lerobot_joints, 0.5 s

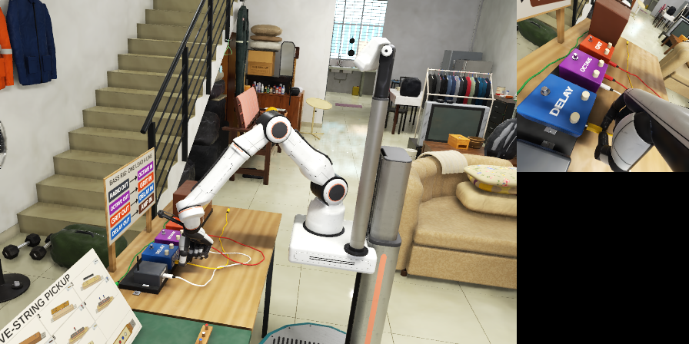R joints -30 40 100 -43 62 133, 578 206 36, 15 23 -96, -14 -96 -25, 0, tips 22 54 154, 27 77 155, 9 62 92, -14 58 82, -30 58 74. Torso joints 570. Base. Camera 131 1516 910, 13 -94 -33, -98 -16 6
{"j1.pos": -30.1, "j2.pos": 39.7, "j3.pos": 100.2, "j4.pos": -43.2, "j5.pos": 62.1, "j6.pos": 132.7, "grip.pos": 0, "thumb_x.pos": 22.3, "thumb_y.pos": 53.6, "thumb_z.pos": 153.6, "index_x.pos": 26.7, "index_y.pos": 76.7, "index_z.pos": 155.0, "middle_x.pos": 9.5, "middle_y.pos": 62.0, "middle_z.pos": 91.8, "ring_x.pos": -14.0, "ring_y.pos": 58.2, "ring_z.pos": 82.0, "little_x.pos": -30.5, "little_y.pos": 58.4, "little_z.pos": 74.2, "t1.pos": 569.6, "forward.pos": 0.0, "left.pos": 0.0, "turn_left.pos": 0.0}

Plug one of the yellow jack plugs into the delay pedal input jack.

{"j1.pos": -29.6, "j2.pos": 40.3, "j3.pos": 98.4, "j4.pos": -43.1, "j5.pos": 63.1, "j6.pos": 131.1, "grip.pos": 0, "thumb_x.pos": 26.7, "thumb_y.pos": 71.2, "thumb_z.pos": 145.4, "index_x.pos": 29.5, "index_y.pos": 60.1, "index_z.pos": 146.8, "middle_x.pos": 9.5, "middle_y.pos": 63.4, "middle_z.pos": 89.4, "ring_x.pos": -14.3, "ring_y.pos": 60.6, "ring_z.pos": 79.7, "little_x.pos": -30.2, "little_y.pos": 58.7, "little_z.pos": 73.2, "t1.pos": 569.6, "forward.pos": 0.2, "left.pos": 0.0, "turn_left.pos": 0.0}
